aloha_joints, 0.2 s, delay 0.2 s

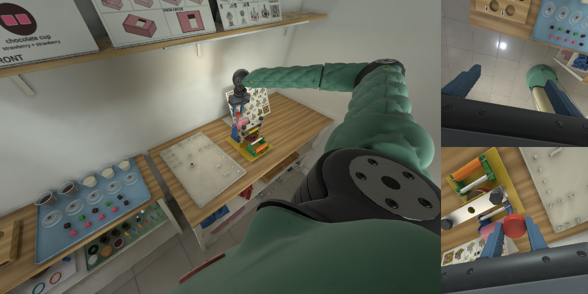R joints 90 80 -103 104 -93 77 38, 670 -601 290, 0 0 -100, 23 97 0, 36. L joints -7 109 12 104 109 -90 18, 625 634 594, 0 0 -100, 0 -100 0, 110. Torso joints 851. Base. Head -38 47. Camera 124 -49 830, 54 -42 -73, -61 -79 0
[-0.126, 1.896, 0.217, 1.823, 1.903, -1.563, 0.307, 1.00, 1.566, 1.391, -1.790, 1.811, -1.630, 1.346, 0.663, 0.33, 0.851, 0.000, 0.000, 0.000, -0.656, 0.819]

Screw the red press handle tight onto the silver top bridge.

[-0.130, 1.898, 0.218, 1.822, 1.904, -1.562, 0.306, 1.00, 1.549, 1.502, -1.752, 1.755, -1.607, 1.365, 0.289, 0.00, 0.851, 0.000, 0.000, 0.000, -0.654, 0.818]
